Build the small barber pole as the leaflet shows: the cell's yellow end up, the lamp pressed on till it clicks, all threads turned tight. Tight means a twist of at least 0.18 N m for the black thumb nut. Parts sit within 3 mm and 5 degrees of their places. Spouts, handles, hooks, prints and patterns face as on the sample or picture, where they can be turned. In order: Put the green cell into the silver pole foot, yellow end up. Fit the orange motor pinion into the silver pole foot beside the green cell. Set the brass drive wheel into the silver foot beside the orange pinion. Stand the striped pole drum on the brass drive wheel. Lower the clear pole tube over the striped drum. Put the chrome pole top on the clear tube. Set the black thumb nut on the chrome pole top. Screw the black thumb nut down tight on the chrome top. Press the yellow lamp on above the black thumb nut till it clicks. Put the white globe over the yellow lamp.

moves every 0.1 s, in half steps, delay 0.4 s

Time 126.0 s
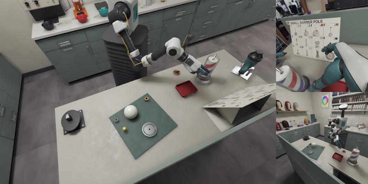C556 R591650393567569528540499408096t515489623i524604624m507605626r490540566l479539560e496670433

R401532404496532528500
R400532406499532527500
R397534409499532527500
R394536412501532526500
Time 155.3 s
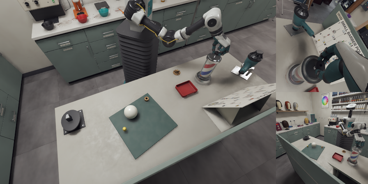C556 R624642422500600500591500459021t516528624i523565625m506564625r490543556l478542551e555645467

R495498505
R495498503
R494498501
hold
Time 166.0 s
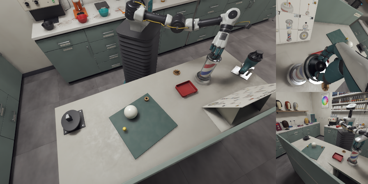C556 R624647421500600501458501409034t514522625i524571625m506571626r490540566l479539559e566624477

R498496501498394500500
R498496501500390500500
R497498503500388500500
R499496504500388500500
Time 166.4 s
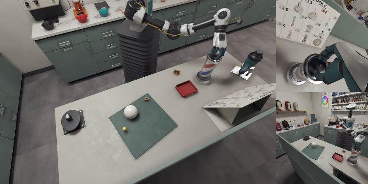C556 R624647421500600501507501400034t514522625i524571625m506571626r490540566l479539559e562639479

R499496504500390500500
R500494502500390500500
R498496501500390500500
R498496501500388500500
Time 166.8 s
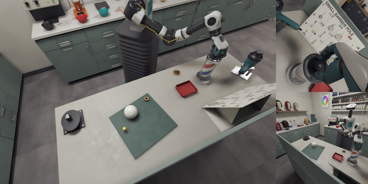C556 R624647421500600501574500432034t514522625i524571625m506571626r490540566l479539559e555648473

R498496501502396499500
R499494504502412499500
R499496504502422500500t501504500i500498501m500497500
R499494504500432500500t501506500i500496501m500494500
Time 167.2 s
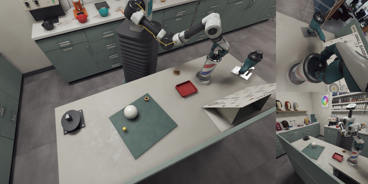C556 R624647421499600499600501502034t514522625i524571625m506571626r490540566l479539559e551644459

R497494503500446500500t501506500i500494500m500494500
R497496503500478500500t500501499i500497499m500499499
R495496503500514500500t500506498i499496498m500498498r500500499l500500499
R495498503500546500500t501513496i499494498m500495497r500500497l500500497
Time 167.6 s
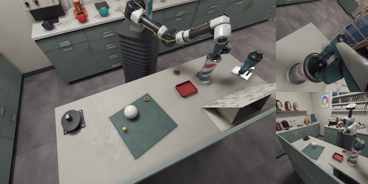C556 R624647421500600500578500562032t514523625i524571625m506570626r490540566l479539559e552630451

R495496503500564500500t501511497
R497496503500574500500t501509498r500500497l501500497
R499496504498588500500r500500497
R499496504498600500500t502510497i499493498m499493498r500500497l501501498
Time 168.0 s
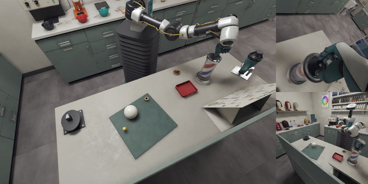C556 R624647421500600500566500575025t515527624i524567625m506567625r490540566l479539559e554621450

R499496504500608500500t502512497r500500497l500500498
R501496504500610500500t502514496i498492498m500492498r500500497l500500498
R501496502500610500500m500493498r500501497l500500498
R501496502500610502500t502515496l500501498
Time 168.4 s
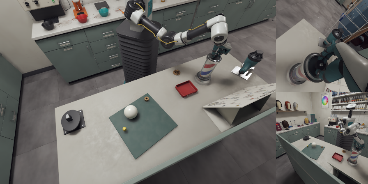C556 R624647421500600500594500535023t515529624i524567625m507567625r490540562l479539556e550639453

R500496502500610502500
R501496502500610502500r499501499l500501499
R501496502498610501500
R502496500500610502500
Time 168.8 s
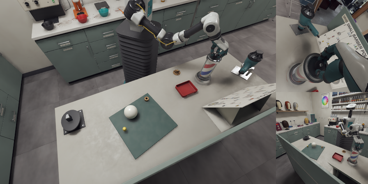C556 R624647421501600501592500460022t515529624i524566625m506565625r491540558l479540553e553648467

R502496500500604502500t502517496r500502499l500501499
R500496500500596502500
R500496500498584501500t502510497i500497499m500496498r500501500
R500496500500568502500t501502500i500499500m500499500r500499501l500499501
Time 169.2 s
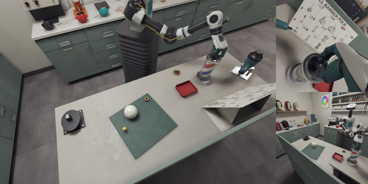C556 R624647421501600501538501408022t515528624i524565625m506565625r490541557l478541551e559644478

R498496500500548502500t502498500i500502500m500501500
R498496501t502496500i500505500m500503500r500499500
R497496503502506500500m500503500
Ri500502500
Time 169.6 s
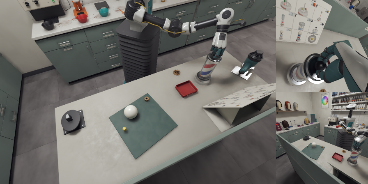C556 R624647421501600500473500404022t512528624i524565625m506565625r490543556l478542551e564630478

R497496503500500500500i500501500m500502500r500499502l501500502
Rt501499500r500499504l500500503
Ri500501500l500499503
R497496503500486500500r500500506l501498504
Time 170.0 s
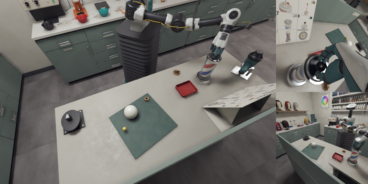C556 R625647421500600500453500412029t514524624i524569625m506568625r490541557l478541552e566621477

R497496503500468500500
R497498503500446500500r500500504l501499503
R499498504500430500500
R497498503500416500500m500501500l500500502
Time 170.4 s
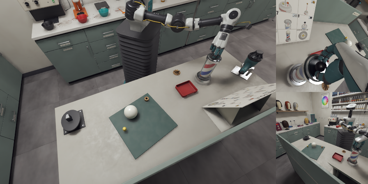C556 R624647421500600500453500412032t515523624i524570625m506570625r490540560l478541554e566621477

R497496503500402500500r500500501
R497496503498394500500
R498496501498390500500
R498496501500390500500
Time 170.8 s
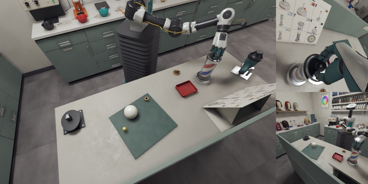C556 R624647421500600501485501401032t515523624i524570625m506570625r490540565l479539558e564633478

R498494501500390500500
R497496503500390500500
R499496504500388500500
R500496502500388500500
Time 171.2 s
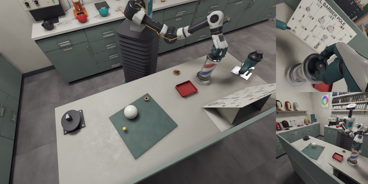C556 R624648421500600500553500415033t515523624i524570625m506571625r490540566l479539560e558646477

R498494501502390500500
R498496501502394500500
R498494501502406499500
R499496504502418499500
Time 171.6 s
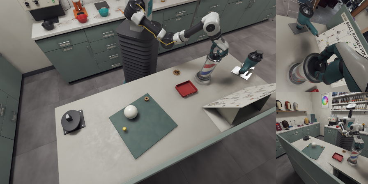C556 R624648421499600500597500476033t515523624i524570625m506571625r490540566l479539560e552647464

R497496503500428500500t500504500i500497500m500496500
R499496504500440500500
R499494504500462500500t500504500i500497500m500495500
R497494503500498500500t500504500i500501500m500495500
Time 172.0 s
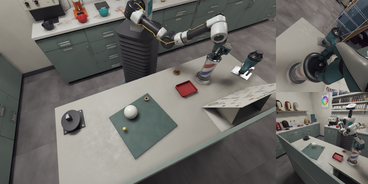C556 R624647421500600500589500546033t515523624i524570625m506571625r490540566l479539560e551636452

R495496503498534500500
R495498503500560500500t500503499i499498500m500499499r500500499
R497498505500572500500t502508498i499495499m500496498r500500497l500501498
R497498503500582500500t503514496i499492499m500493497l501500497
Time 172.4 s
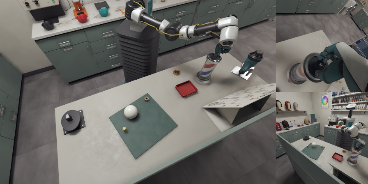C556 R624647421500600500562500578026t515527624i524568625m506567625r490540566l479539560e555618450

R499498506500594500500t503514496i499492498m500492497r500500497l501501497
R499496506500606500500t503515496i499492498m500491497r500500497l501501497
R501496506500610500500i499491498r500500497
R501496504500610500500i499492498r500500497l500500498
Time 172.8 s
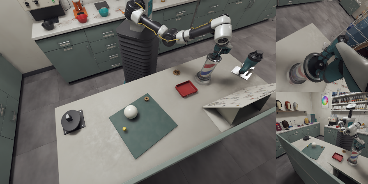C556 R624647421500600500585500553023t514529624i523568625m506566625r490540565l479539559e551633451

R501498504500612502500m500493497r500500497l500500498
R501498504500610502500
R503496505498610501500r500501498l500501498
R503496503498608501500
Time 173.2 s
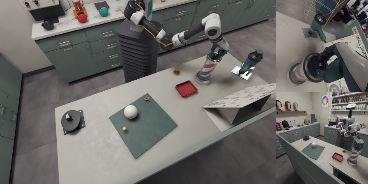C556 R624647421500600501599500486021t515529624i523567625m506564625r490540561l479540555e551647461

R503496503500610502500
R503496503500606502500m499494498r499501499l500501499
R504496501498600501500
R504496501498588501500t503514496i500495499m500495498
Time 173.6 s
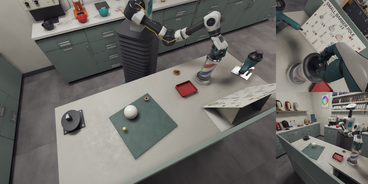C556 R624647421501600501561501421021t515529624i523566625m507564624r491540558l479540553e557647475

R502496500500574502500t502505499i500498500m500498499
R500496500500556502500t501499500i500501500m501501500r501499501l500499501
R498496500500532500500t501497500i500503500m500502500
Rt502497500i500505500m500504500
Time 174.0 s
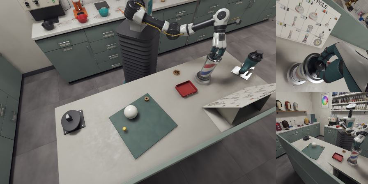C556 R624647421501600501493501400021t513529624i523565625m506564625r490542557l478542551e563636479

R498498501t502498500i500502500
hold
hold
R497496503500484500500
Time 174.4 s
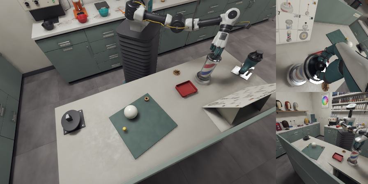C556 R624647421500600500454500411026t512526624i524567625m506566625r491541557l478541552e566622477

R499496504500464500500
R499498504500440500500
R497496503500424502500
R497496503500414502500t500499500i500501500m500501500r500499502l500500502
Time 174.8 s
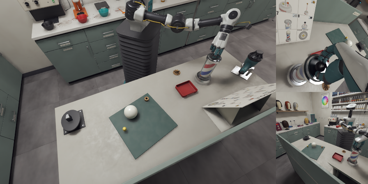C556 R624647421500600500453500412030t514523624i524569625m506569625r491541558l478541552e566622477

R497496503500404500500t501499500r499500504
R497498503500394500500i500501500m500502500r499500503l501497503
R498496501498388500500t501500500i500501500r499501504l501498503
R498494501498390500500r500501504l501499503
